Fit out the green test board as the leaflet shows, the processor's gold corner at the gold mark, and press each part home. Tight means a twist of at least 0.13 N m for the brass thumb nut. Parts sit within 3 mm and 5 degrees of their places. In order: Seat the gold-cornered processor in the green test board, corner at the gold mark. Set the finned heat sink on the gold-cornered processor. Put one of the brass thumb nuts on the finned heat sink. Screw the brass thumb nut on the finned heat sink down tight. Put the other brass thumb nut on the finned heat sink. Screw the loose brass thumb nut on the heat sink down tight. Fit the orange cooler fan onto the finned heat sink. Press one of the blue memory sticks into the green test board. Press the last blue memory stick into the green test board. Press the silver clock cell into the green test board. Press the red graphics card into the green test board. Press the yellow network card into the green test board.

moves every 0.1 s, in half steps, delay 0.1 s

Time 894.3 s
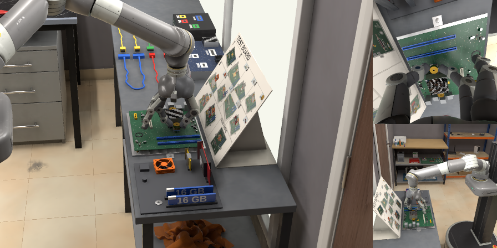C532 R498759675501600500400500506024t500474675i530596675m500521677r470596676e405655683

R492488449499434502500t500483501i500518489m500519501r500516490
R492490454499434502500i500513491r500515489
R491492455500434500500i500511492m500505500r500513490
R490494457500434500500i500508494
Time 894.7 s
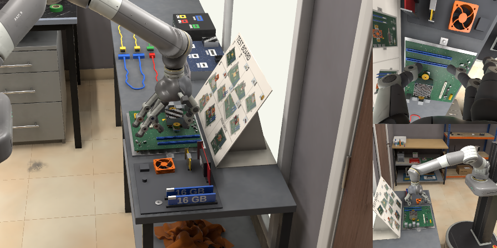C532 R496757665500600500410500457063t500456676i530617663m500542678r470617663e407644674

R491496455500434500500i500505496r500505496
R493498456500432500500
R493498456500432500500
R491498455499434502500i500501499r500501499
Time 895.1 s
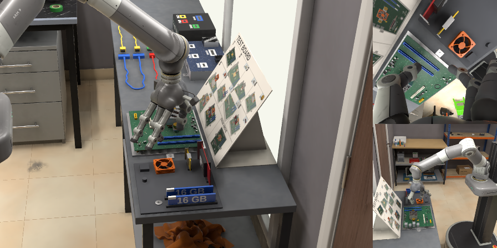C532 R494756655500600501444501417065t500455676i530624658m500543678r470624658e410636664

R491500455499434502500
R491502455500434500500
R490504448500434500500
R489510445500438500500
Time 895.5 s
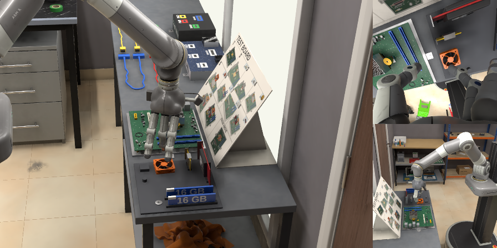C532 R492756645500600500492500400065t500455676i530625657m500543678r470624657e412629654

R491518451500456500500
R492522462500478500500e512500486
R495516479500492500500
hold
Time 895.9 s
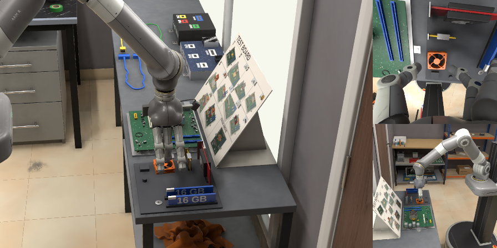C532 R490760635500600500521500402065t500455676i530625657m500543678r470625657e415628649

hold
R501520498498500499500
R504540497498498499500
R503546499
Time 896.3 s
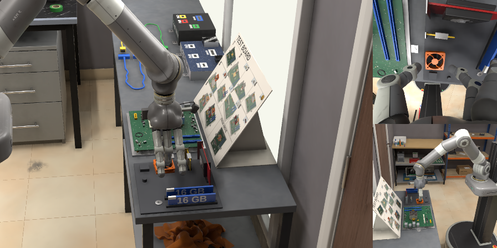C532 R490762634500600500521500402065t500455676i530625657m500543678r470625657e416629649

R501540498
R500522500
R500506500
hold
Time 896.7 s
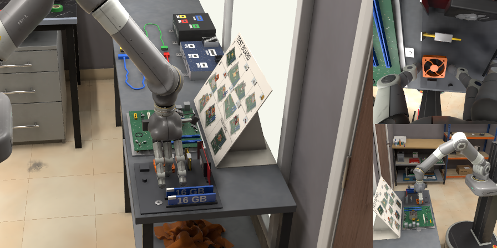C532 R490770634500600500522500402065t500455676i530625657m500543678r470625657e420634650

Rt500504500m500496501
Rt500505500
Rt500505500m500495500
Rt500505500m500495500
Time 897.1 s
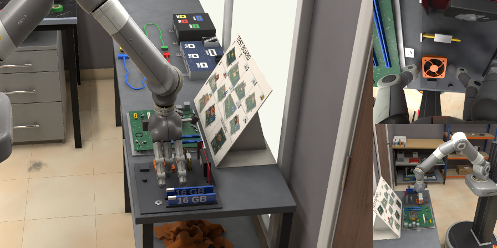C532 R490770634500600499522499402062t500457676i530625657m500542678r470625657e420633650

Rt500505500m500494500
Rt500501500m500499500
Rt500503499i500498502m500494499r500498502
Rt500506499i500493506m500489498r500494505
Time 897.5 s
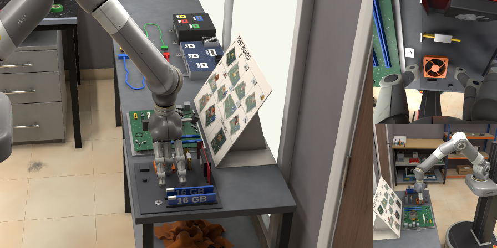C532 R490770634500600499522499402055t500461676i530625657m500539678r470624657e420633650

Rt500508498m500487497r500493506
Ri500492506r500492506
Rt500509498i500492506m500487497r500492506
Ri500492506r500492506
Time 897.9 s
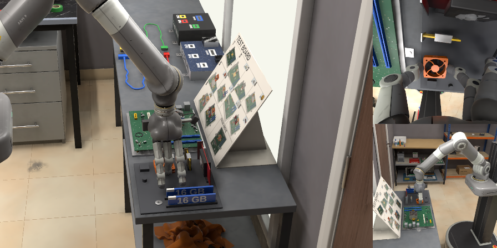C532 R490770634500600499522499402053t500462676i530615665m500538678r470615664e420633650

Ri500492505r500492505
Ri500492505r500492505
Ri500492505r500492505
R500498500i500492505r500492505
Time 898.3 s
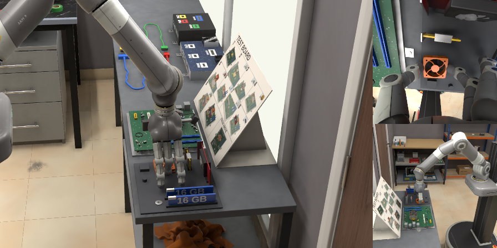C532 R490770634500600500522499402053t500462676i530607670m500538678r470607670e420633650

R501482503500502500500i500493504r500492504
R501462507500506500500r500493504
R502446528500520500500r500494503
R505440549500536500500i500498501
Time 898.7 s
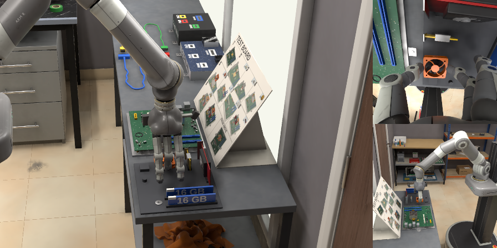C532 R491763637501600500515500401053t500462676i530599675m500538678r470597675e416630652

R507448562499550502500
R508462564499560502500
R508472564500564500500
R507478566500566500500
